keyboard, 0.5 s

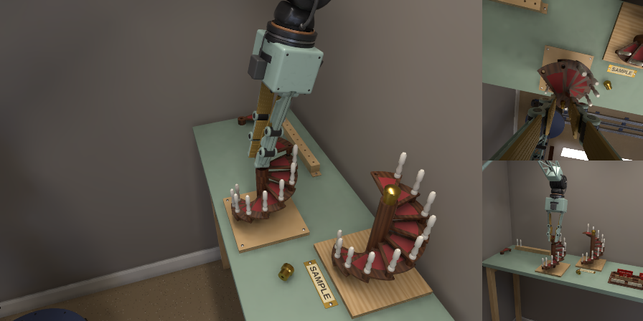R 12 438 564, -25 96 -9, 33 0 -94, 27. Base. Camera 652, -4 63 78, 100 7 0

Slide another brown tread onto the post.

> f10 z17
